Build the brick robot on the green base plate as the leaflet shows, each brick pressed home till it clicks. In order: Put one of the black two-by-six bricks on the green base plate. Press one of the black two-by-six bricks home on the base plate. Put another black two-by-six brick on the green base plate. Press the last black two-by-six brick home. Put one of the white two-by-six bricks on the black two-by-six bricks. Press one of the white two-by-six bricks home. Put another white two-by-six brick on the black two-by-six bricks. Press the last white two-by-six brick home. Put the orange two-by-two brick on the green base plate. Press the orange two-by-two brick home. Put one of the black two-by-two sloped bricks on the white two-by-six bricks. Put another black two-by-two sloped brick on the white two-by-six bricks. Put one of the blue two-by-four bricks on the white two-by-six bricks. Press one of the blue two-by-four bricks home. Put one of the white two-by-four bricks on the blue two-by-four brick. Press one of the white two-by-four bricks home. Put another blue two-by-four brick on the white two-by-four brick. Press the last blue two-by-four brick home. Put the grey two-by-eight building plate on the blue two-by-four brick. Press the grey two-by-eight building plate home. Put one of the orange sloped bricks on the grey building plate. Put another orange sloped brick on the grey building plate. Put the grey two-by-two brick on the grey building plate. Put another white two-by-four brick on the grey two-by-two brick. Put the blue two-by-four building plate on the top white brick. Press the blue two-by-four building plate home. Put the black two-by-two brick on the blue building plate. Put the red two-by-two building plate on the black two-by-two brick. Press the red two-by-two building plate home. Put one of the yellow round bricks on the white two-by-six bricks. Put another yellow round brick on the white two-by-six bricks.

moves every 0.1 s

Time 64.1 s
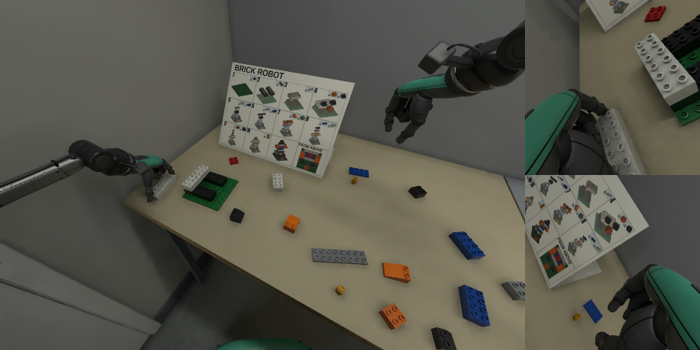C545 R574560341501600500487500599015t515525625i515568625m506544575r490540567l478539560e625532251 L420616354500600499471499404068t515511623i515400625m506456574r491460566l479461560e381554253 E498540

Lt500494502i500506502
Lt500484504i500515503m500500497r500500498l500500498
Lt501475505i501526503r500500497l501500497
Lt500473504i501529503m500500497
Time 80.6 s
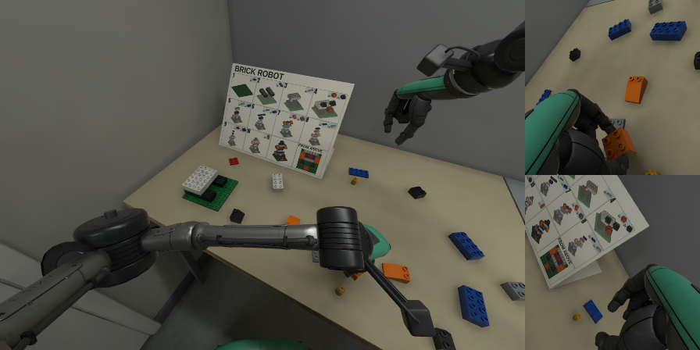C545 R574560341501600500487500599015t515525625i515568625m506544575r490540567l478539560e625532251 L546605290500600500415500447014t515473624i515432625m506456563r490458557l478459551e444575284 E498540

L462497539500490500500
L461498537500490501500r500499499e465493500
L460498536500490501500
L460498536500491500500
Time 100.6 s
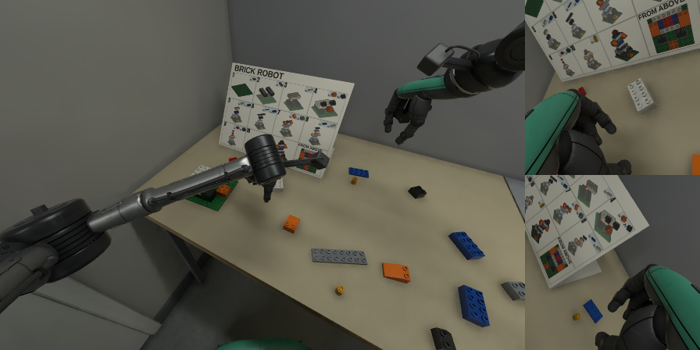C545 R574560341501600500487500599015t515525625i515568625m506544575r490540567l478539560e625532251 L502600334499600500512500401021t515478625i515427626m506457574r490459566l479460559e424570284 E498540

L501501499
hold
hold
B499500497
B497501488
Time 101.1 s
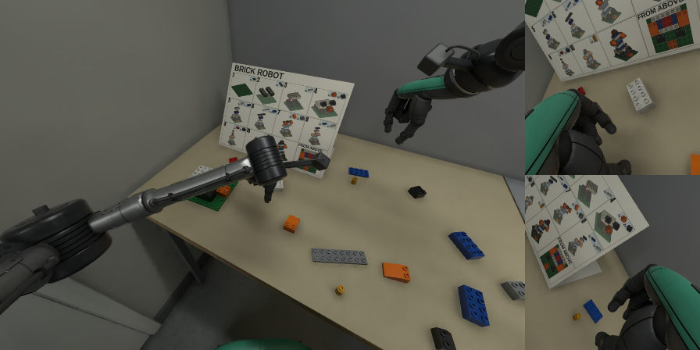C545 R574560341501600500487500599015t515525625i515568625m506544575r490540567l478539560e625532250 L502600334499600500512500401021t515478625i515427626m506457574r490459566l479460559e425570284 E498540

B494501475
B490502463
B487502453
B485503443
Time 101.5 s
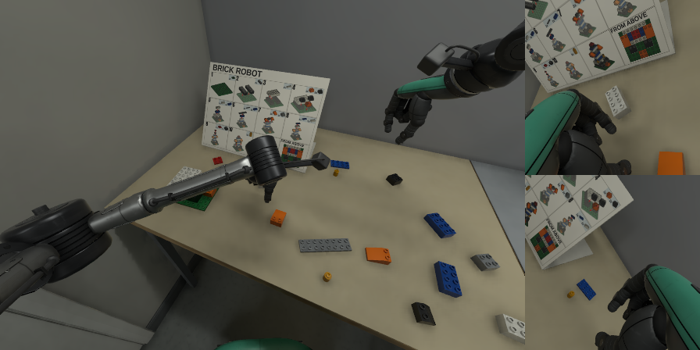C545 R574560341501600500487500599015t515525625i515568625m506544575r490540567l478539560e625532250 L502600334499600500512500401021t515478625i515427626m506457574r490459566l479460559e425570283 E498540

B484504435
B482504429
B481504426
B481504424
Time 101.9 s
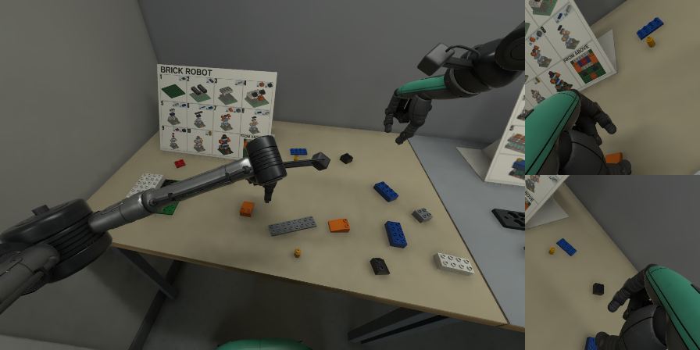C545 R574560341501600500487500599015t515525625i515568625m506544575r490540567l478539560e625532250 L502600334499600500512500401021t515478625i515427626m506457574r490459566l479460559e425570284 E498540

B481504425
B481504428
B482504432
B484504439
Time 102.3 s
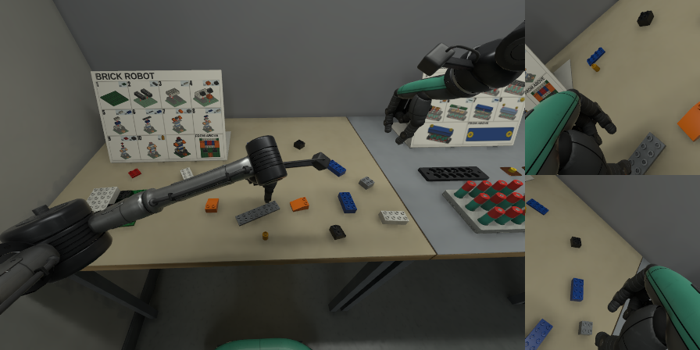C545 R574560341501600500487500599015t515525625i515568625m506544575r490540567l478539560e625532251 L502600335499600500512500401021t515478625i515427626m506457574r490459566l479460559e425570284 E498540

B487503448
B489502458
B492501469
B495501481
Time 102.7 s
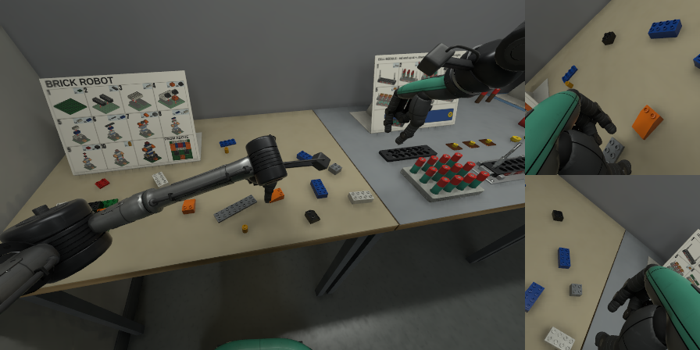C545 R574560341501600500487500599015t515525625i515568625m506544575r490540567l478539560e625532251 L502600335499600500512500401021t515478625i515427626m506457574r490459566l479460559e425571284 E498540

hold
hold
hold
hold
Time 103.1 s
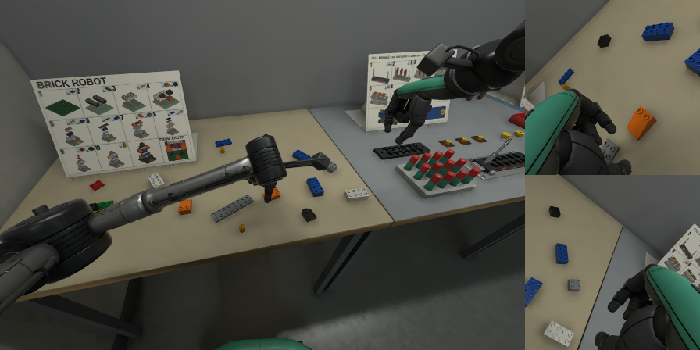C545 R574560341501600500487500599015t515525625i515568625m506544575r490540567l478539560e625532250 L502600334499600500512500401021t515478625i515427626m506457574r490459566l479460559e425570284 E498540

hold
L507493498500498500500
L516488496500495500500t500504500i500496500
L526492495500492500500
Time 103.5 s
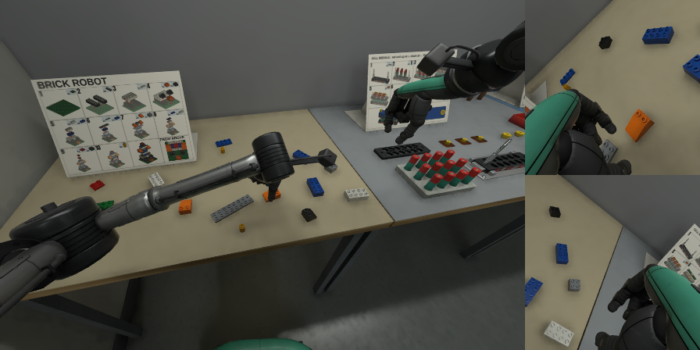C545 R574560341501600500487500599015t515525625i515568625m506544575r490540567l478539560e625532251 L505598334499600500515500401022t515479625i515427626m506457574r490459566l479460559e429570285 E498540

L533501493500491500500
L538508492500490500500
L540511491500489500500
L537513491500490500500e541497500
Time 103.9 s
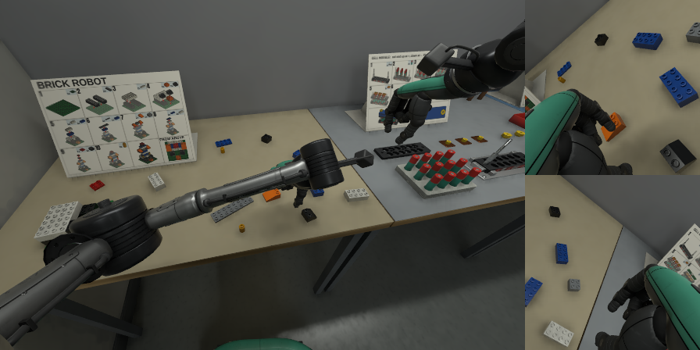C545 R574560341501600500487500599015t515525625i515568625m506544575r490540567l478539560e625532251 L521600330499600500530500405027t515482625i515423626m506457574r490459566l479460559e447571287 E498540

L533515492500491499500e533490502
L524518494500492499500e524490502
L515519497501494500500e516494500
L507513499e508497500
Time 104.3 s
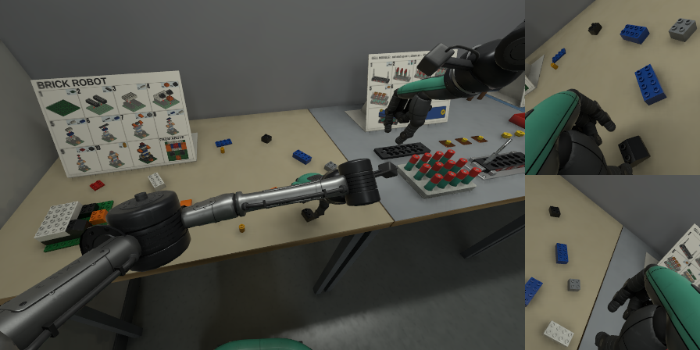C545 R574560341501600500487500599015t515525625i515568625m506544575r490540567l478539560e625532251 L532608328499600500541500409027t515482625i515423626m506457574r490459566l479460559e459568287 E498540

hold
hold
hold
L498508499499499499500e496499501
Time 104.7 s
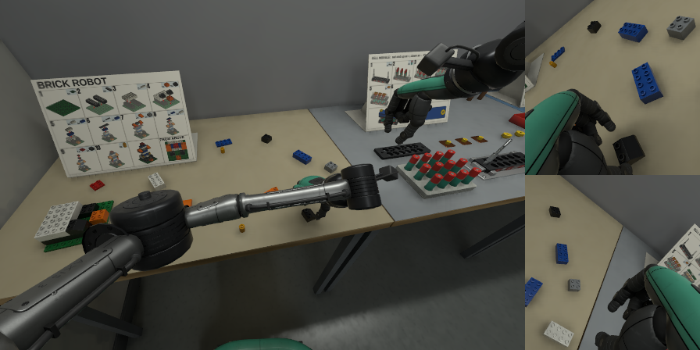C545 R574560341501600500487500599015t515525625i515568625m506544575r490540567l478539560e625532251 L533609328500600501542501409027t515482625i515423626m506457574r490459566l479460559e459567287 E498540

L496517499e494498502
L497517499e495498502
L499513499e498498502
L499507500
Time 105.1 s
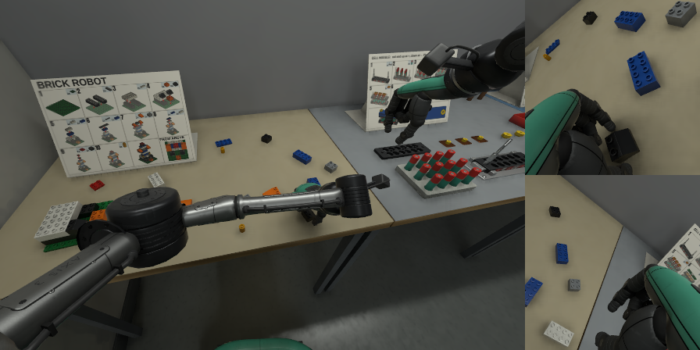C545 R574560341501600500487500599015t515525625i515568625m506544575r490540567l478539560e625532251 L532616328500600500542500409027t515482625i515423626m506457574r490459566l479460559e458566288 E498540

hold
hold
hold
Lt500492500i500507500
Lt500487500i500513500
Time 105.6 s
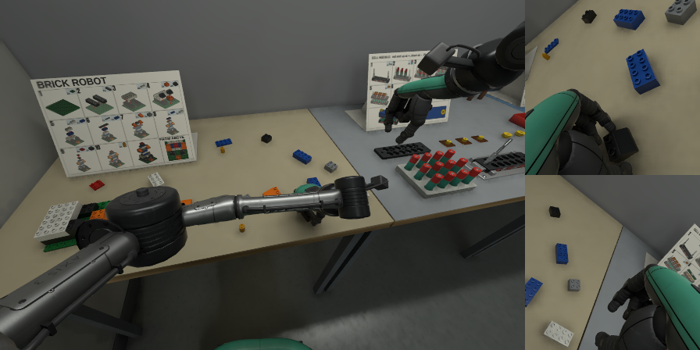C545 R574560341501600500487500599015t515525625i515568625m506544575r490540567l478539560e625532251 L531616328500600500542500409022t515479625i515427626m506457574r490459566l479460559e458566288 E498540

Lt500487500i501514500
Lt500493498i501508498
Lt501485495i502515495m500500498r500500498l500500498
Lt502477491i503523491m500500497r500500497
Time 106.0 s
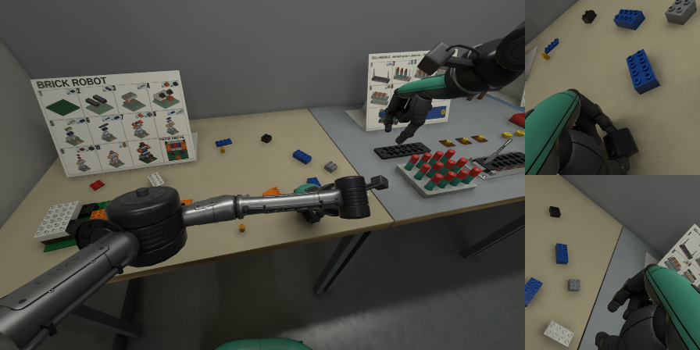C545 R574560341501600500487500599015t515525625i515568625m506544575r490540567l478539560e625532251 L531616328500600500542500409014t515474624i515433625m507457573r490459565l479460558e458566288 E498540

Lt503475492i504523492m500500497l500500497
Li504524492m500500497r500500497
L497494500m500500497r500500497l501499498e496495503
L492484500t502475492m500500497l501499498e490486508
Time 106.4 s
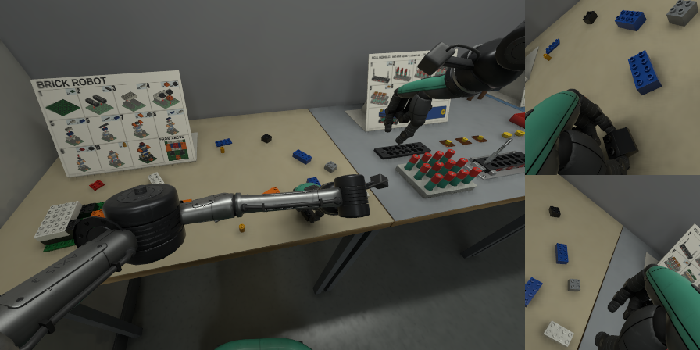C545 R574560341501600500487500599015t515525625i515568625m506544575r490540567l478539560e625532251 L530614328500600500542500409014t515473624i515433625m507457569r490459561l479460555e457566288 E498540

L481480500499501500500m500500497r500500497l500499498e480485509
L468484500e466491507
L457489501500501500500m500500497r500499497l500500498e456496504
L451492501500501500500e451497500
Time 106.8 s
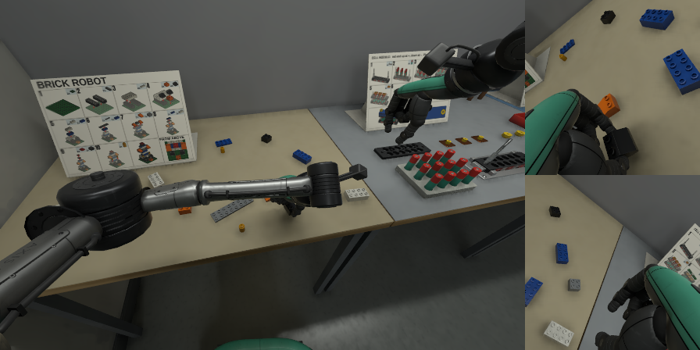C545 R574560341501600500487500599015t515525625i515568625m506544575r490540567l478539560e625532251 L516608328501600500541500409013t515473624i515433625m507457566r490459558l479459553e443561291 E498540

L449492501500502500500m500500497r500499498l500499498e449496495
L448493501499502500500e449495491
L448495501e450494488
L449495501500501500500m500498499r499499499l500500499e451493484
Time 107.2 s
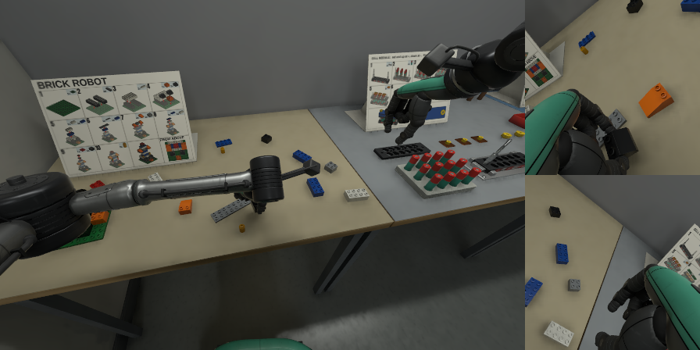C545 R574560341501600500487500599015t515525625i515568625m506544575r490540567l478539560e625532251 L493606328501600500539499408013t515473624i515433625m507457563r490458557l478458552e421559288 E498540

L449495501500502500500e452492480
L448496501e454490477
L448496501500501501500e456489473
L449495501500502501500e458492468
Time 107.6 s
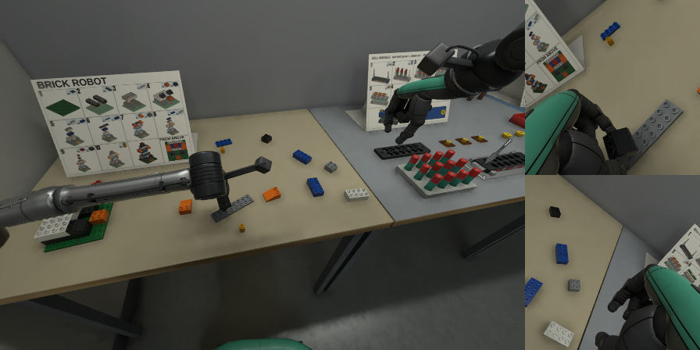C545 R574560341501600500487500599015t515525625i515568625m506544575r490540567l478539560e625533251 L470604329501600500536500407014t515473624i515433625m507455563r490458556l478458551e400555277 E498540

L449496500
L448497500499501500500
L448496501500501500500
L448497501500502500500
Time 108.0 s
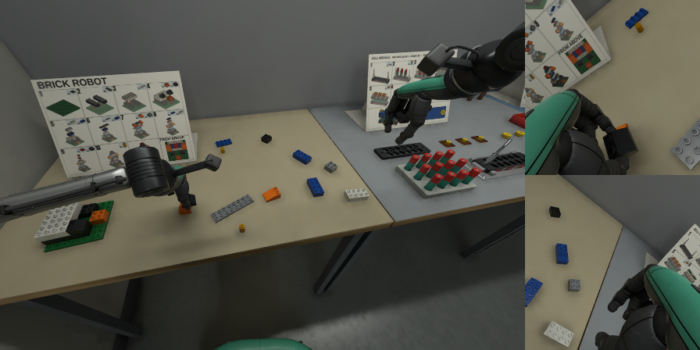C545 R574560341501600500487500599015t515525625i515568625m506544575r490540567l478539560e625532251 L447602329501600499534499406014t515473624i515433625m507455563r490458556l478458551e384551261 E498540

L449497501
L449497502500501500500
L448497502500501500500
L448497501500501500500
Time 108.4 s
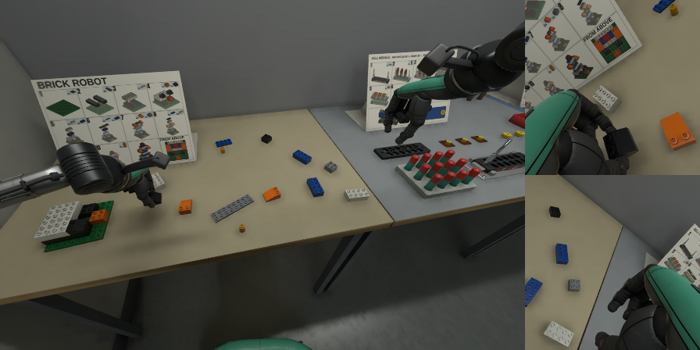C545 R574560341501600500487500599015t515525625i515568625m506544575r490540567l478539560e625532251 L424601329501600499532499405014t515473624i515433625m507455563r490458556l478458551e375544244 E498540

L448497501501501500500
L448498501501502500500
L449499501
L448499501500501500500
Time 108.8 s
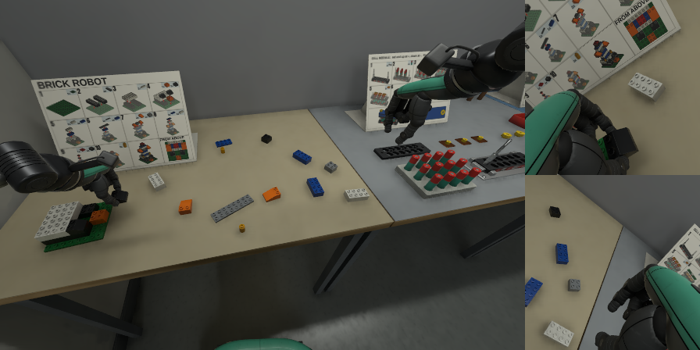C545 R574560341501600500487500599015t515525625i515568625m506544575r490540567l478539560e625532251 L402600330501600499530499405014t515473624i515433625m507455563r490458556l478458551e372538231 E498540

L450500501500501500500
L454501501500501500500
L460504501500501500500
L466508501
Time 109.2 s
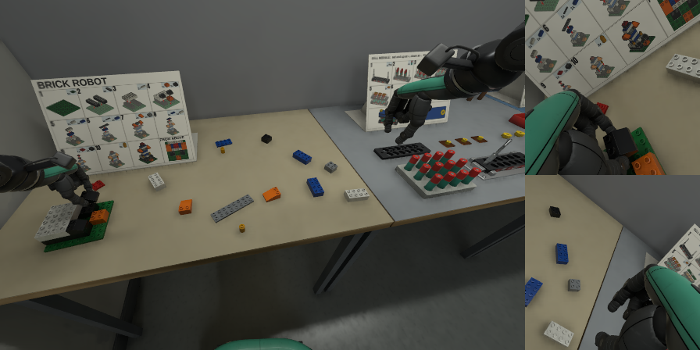C545 R574560341501600500487500599015t515525625i515568625m506544575r490540567l478539560e625532251 L382602330501600499528499404014t515473624i515433625m507455563r490458556l478458551e372535225 E498540

L477509500501501501500
hold
hold
L500499500
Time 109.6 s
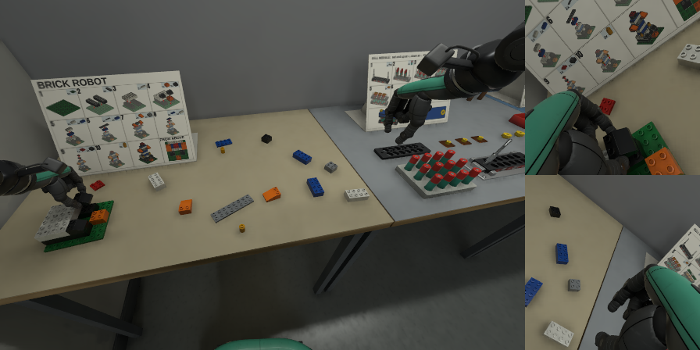C545 R574560341501600500487500599015t515525625i515568625m506544575r490540567l478539560e625532251 L378604330500600500527499404014t515473624i515433625m507455563r490458556l478458551e372534225 E498540

hold
hold
L499505498499499500500
L498511497499499501500
L498512497
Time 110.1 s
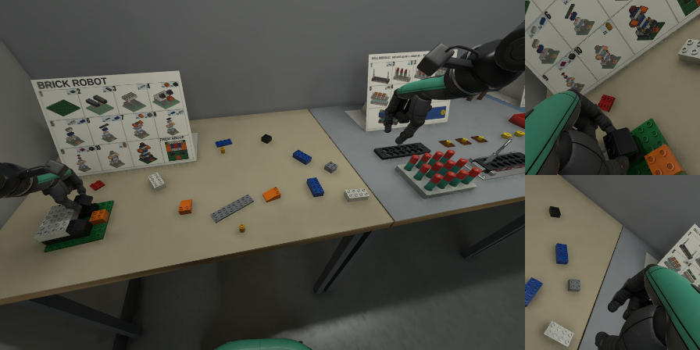C545 R574560341501600500487500599015t515525625i515568625m506544575r490540567l478539560e625532251 L377606329500600499528499404014t515473624i515433625m507455563r490458556l478458551e372535225 E498540

L498510498
L498507499
L499504500
L499502500500499500500
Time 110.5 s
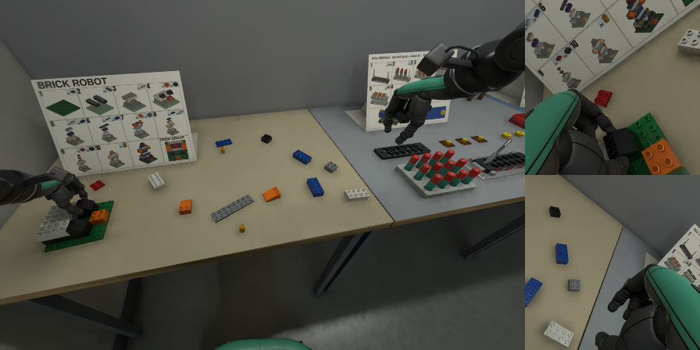C545 R574560341501600500487500599015t515525625i515568625m506544575r490540567l478539560e625532251 L377609329499600499528499404014t515473624i515433625m507455563r490458556l478458551e372535225 E498540

hold
hold
Lt503474491i505525491r500499500
L500502500t503473491i505526491
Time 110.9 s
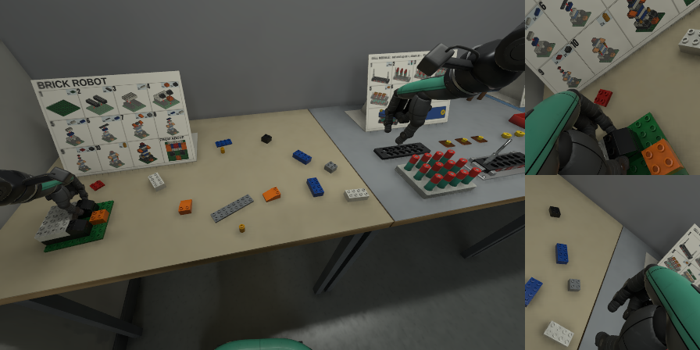C545 R574560341501600500487500599015t515525625i515568625m506544575r490540567l478539560e625532251 L376609329499600499529499404014t515473624i517433625m507455563r490457556l478458551e372535226 E498540

L500505500
L501507500i502526490
L501509500
L501511500
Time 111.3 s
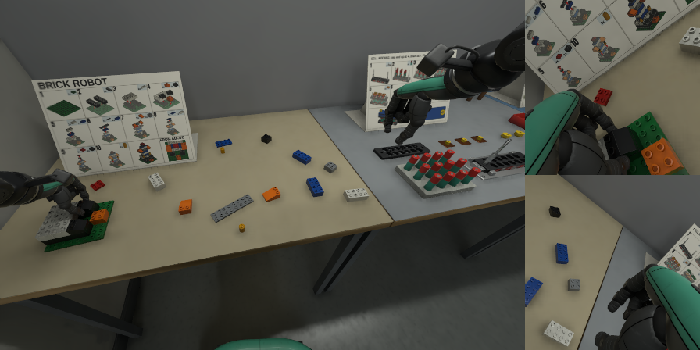C545 R574560342501600500487500599015t515525625i515568625m506544575r490540567l478539560e625532251 L376611329499600499529500404014t516473624i516433625m507455563r490457556l478458551e371536226 E498540

L501512500
L500513499
L499501501500500500500
L500500500499500500500
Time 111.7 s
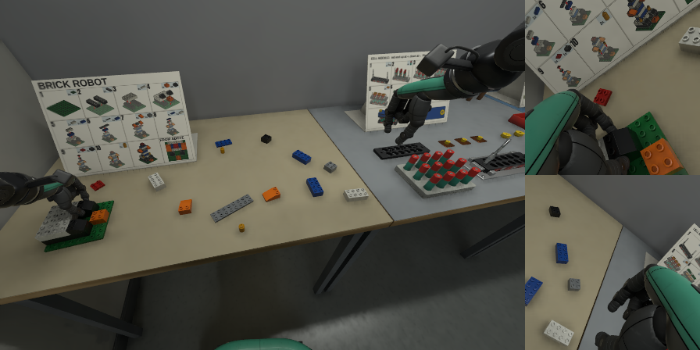C545 R574560342501600500487500599015t515525625i515568625m506544575r490540567l478539560e625532251 L376610329499600499529500404015t515474624i516434625m507455563r490457556l478458551e371536226 E498540

hold
hold
hold
hold
Lt502477493i502521493
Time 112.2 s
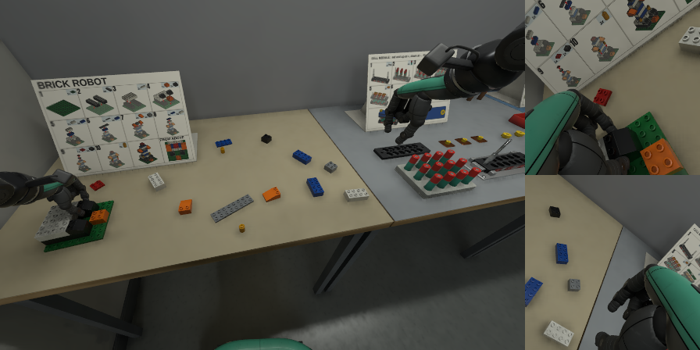C545 R574560341501600500487500599015t515525625i515568625m506544575r490540567l478539560e625532251 L376611329499600499529500404015t515474624i516434625m507455563r490457556l478458551e372536226 E498540

L501501500499501499500t501491498i501508498
Lt500501500i500499500
Li501499500
L501501500500500500500t500502500i500499500
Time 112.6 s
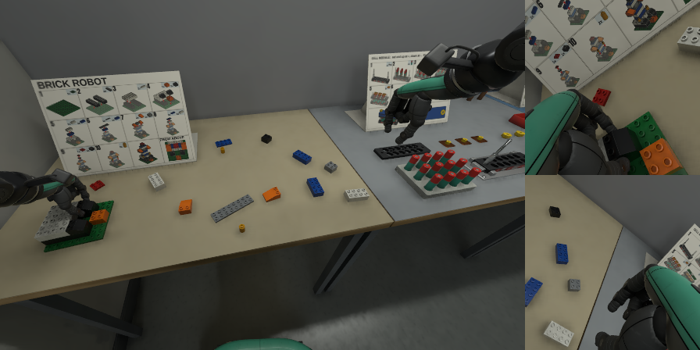C545 R574560341501600500487500599015t515525625i515568625m506544575r490540567l478539560e625532251 L377611329500600499528499404017t515476624i516431625m507455563r490457556l478458551e372536226 E498540

Lt500502500i500498500
L500500500t500503500i500497500
Li501497500
Lt500503500i500499500m500501504r500501502l500501501
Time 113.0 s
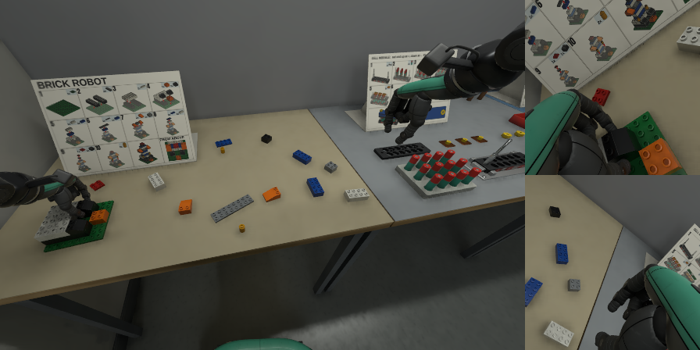C545 R574560341501600500487500599015t515525625i515568625m506544575r490540567l478539560e625532251 L377611329500600499528499404021t515478624i516429625m507455563r490457556l478458551e372536226 E498540

L500499500t500501500m500501506r500502506l501502505
L500498500i499500500m500500506r500501504l500501504
L500494500m499500506r500503504l500501503
L500490500m499501505r500502504l500500502
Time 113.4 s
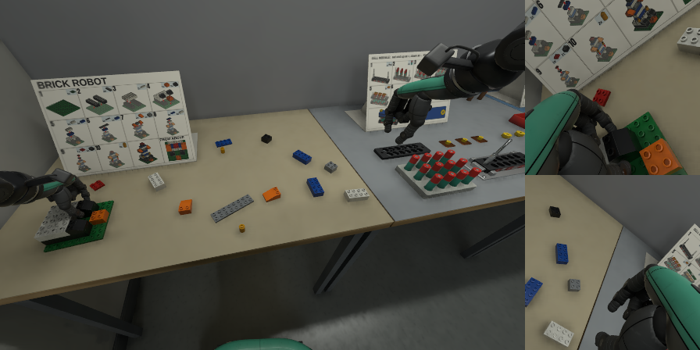C545 R574560341501600500487500599015t515525625i515568625m506544575r490540567l478539560e625532251 L377610329500600499528499404022t515479624i515428625m507455570r490459561l478460555e372535226 E498540

L500487500m500501504
L500485500m500500502l501500502
L500489500m500500502r500500502
Lm500500501r500499502l500500502
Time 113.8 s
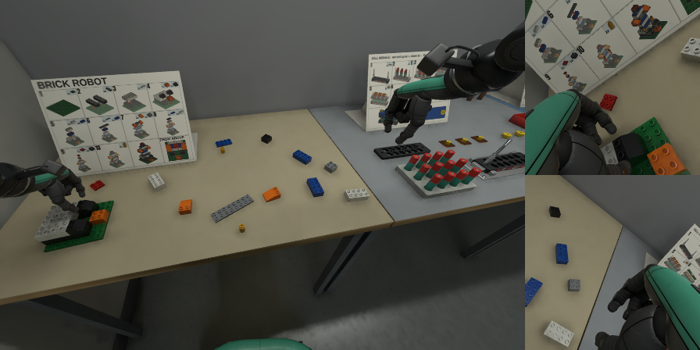C545 R574560341501600500487500599015t515525625i515568625m506544575r490540567l478539560e625532251 L377605329499600499528499404022t515479624i515428625m506456574r490461565l479460557e372534224 E498540

Ll500500502
hold
L501499499t500502500i499497500
L510495497500503500500t500504500i499496500l501501501
L522491495500506500500i500496500
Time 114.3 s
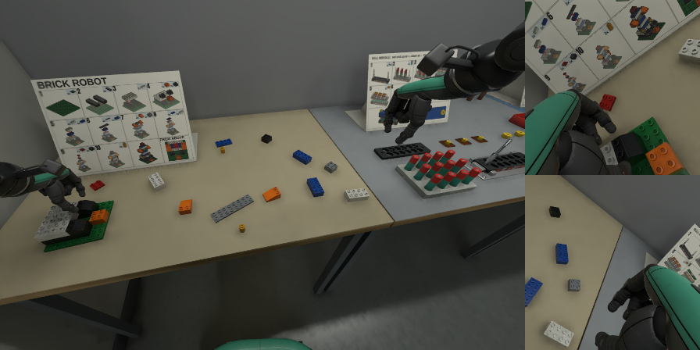C545 R574560341501600500487500599015t515525625i515568625m506544575r490540567l478539560e625532251 L379604328500600499527499404025t515481624i515426625m506457574r490460566l478461559e372534224 E498540

L533491493500509500500
L541493492500512500500
L547496493500514500500
L550497494500515499500
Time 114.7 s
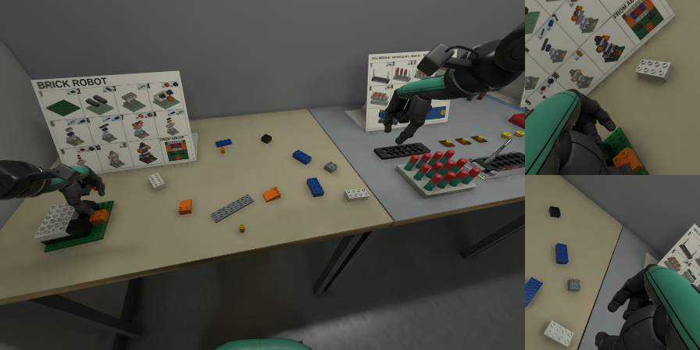C545 R574560341501600500487500599015t515525625i515568625m506544575r490540567l478539560e625532251 L396601326499600499510499401028t515483624i515423625m506457574r490460566l479461560e372533223 E498540

L552498496500515499500
L553499497500514499500
L553500498500514500500
L552500499500515500500
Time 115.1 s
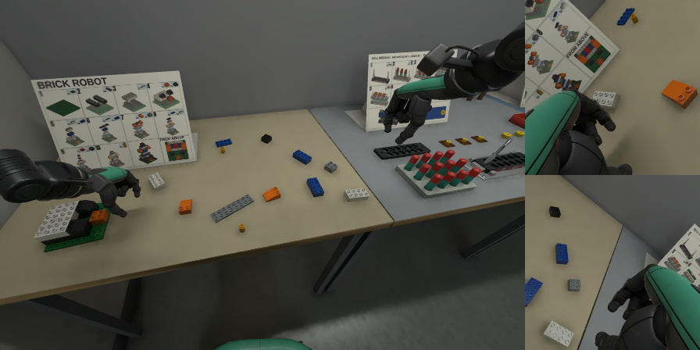C545 R574560341501600500487500599015t515525625i515568625m506544575r490540567l478539560e625532251 L419600324499600499488499401028t515483624i515423625m506457574r490460566l479461560e372537229 E498540

L552499501500515499500
L553500502500515499500
L552501503500515500500e509516533
L552500504500514500500e512514536
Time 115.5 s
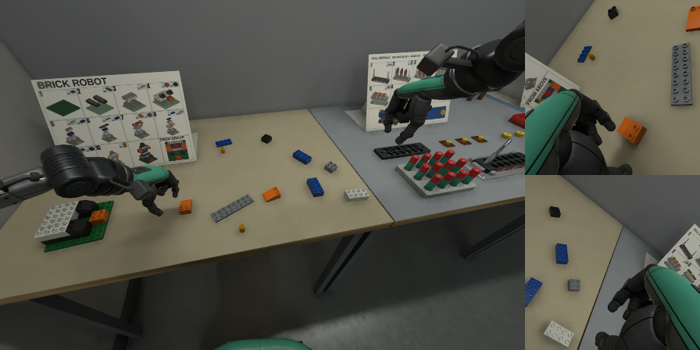C545 R574560341501600500487500599015t515525625i515568625m506544575r490540567l478539560e625532251 L442601325499600499466499406028t515483624i515423625m506457574r490460566l479461560e375544242 E498540

L552500505500514499500
L552501506500515499500
L552501507501515499500
L551501508501515500500
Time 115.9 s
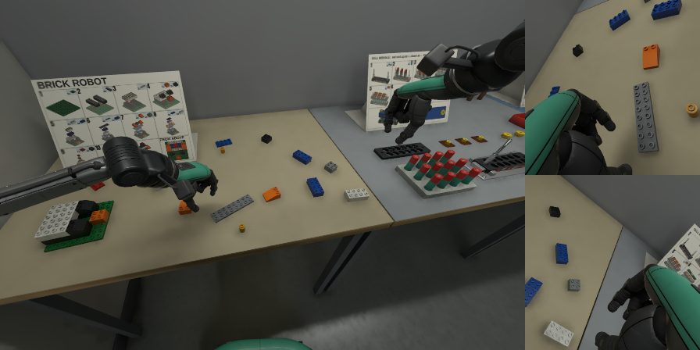C545 R574560341501600500487500599015t515525625i515568625m506544575r490540567l478539560e625532251 L465601328499600499446499416028t515483624i515423625m506457574r490460566l479461560e383551258 E498540

L551501509500515500500
L551501510500514499500e531509535
L551501511501514499500e533507533
L551501513501514499500e537506532
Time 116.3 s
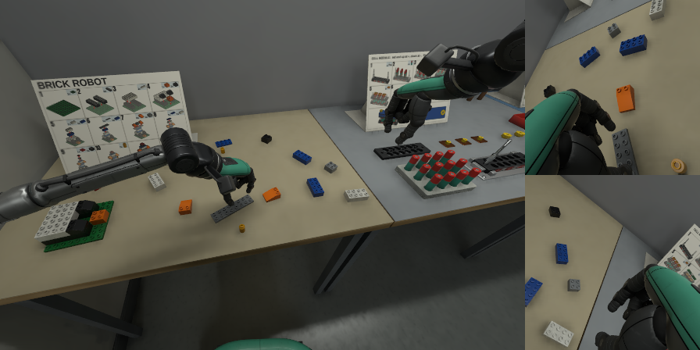C545 R574560341501600500487500599015t515525625i515568625m506544575r490540567l478539560e625532251 L488602333499600500428499430028t515483624i515423625m506457574r490460566l479461560e397556274 E498540

L550502513500514499500
L550501515501514499500
L549502516501515499500
L549503517501515499500
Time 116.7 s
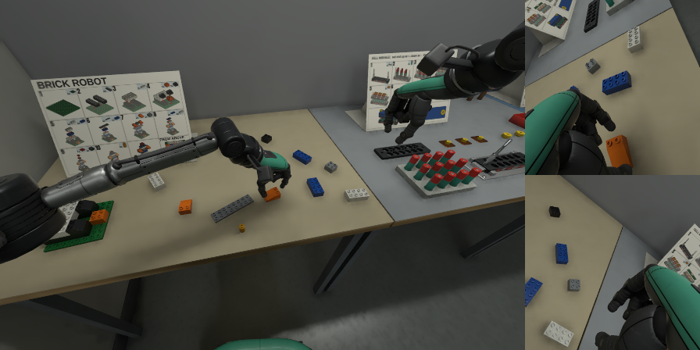C545 R574560341501600500487500599015t515525625i515568625m506544575r490540567l478539560e625532251 L510603339499600499414499448028t515483624i515423625m506457574r490460566l479461560e416558286 E498540

L548504519501514499500
L547504520501513499500
L544505521501513499500
L540506521501513500500
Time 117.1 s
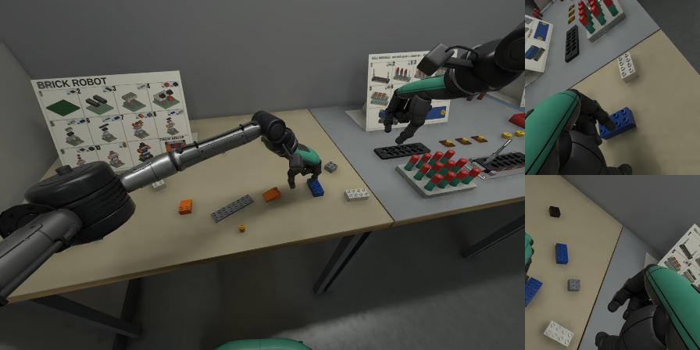C545 R574560341501600500487500599015t515525625i515568625m506544575r490540567l478539560e625532251 L531605347500600499405499468028t515483624i515423625m506457574r490460566l479461560e440558292 E498540

L533509519501510500500e552488502
L525511516501507499500e545485500
L513507511502504499500e527491498
hold
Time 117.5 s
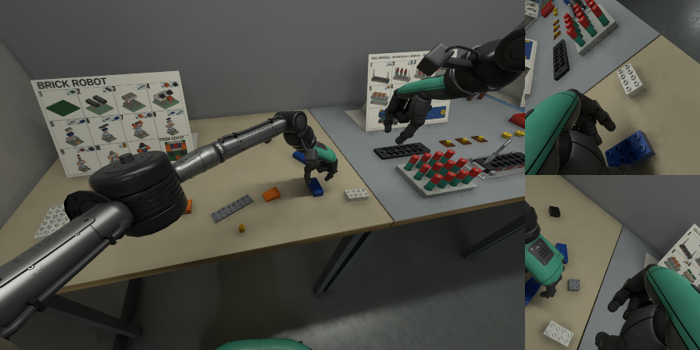C545 R574560341501600500487500599015t515525625i515568625m506544575r490540567l478539560e625532251 L542609353500600499402499481028t515483624i515423625m506457574r490460566l479461560e459553293 E498540

L498500502
hold
L499501501
L498508500
